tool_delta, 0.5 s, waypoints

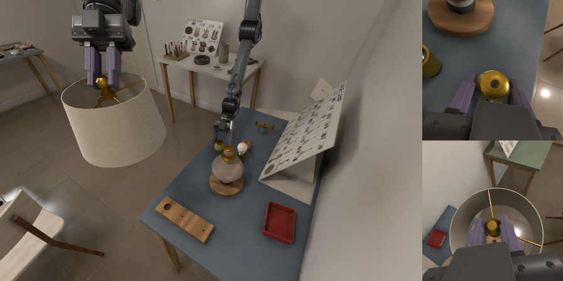R -209 168 349, 4 69 -72, -100 -1 -6, 26. L 43 655 662, -25 71 -66, -93 0 36, 53. Base. Camera 1428, 0 68 73, 100 0 0

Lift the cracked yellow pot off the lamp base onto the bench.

R501500500500500500489 L492500510501500500527 B500500500
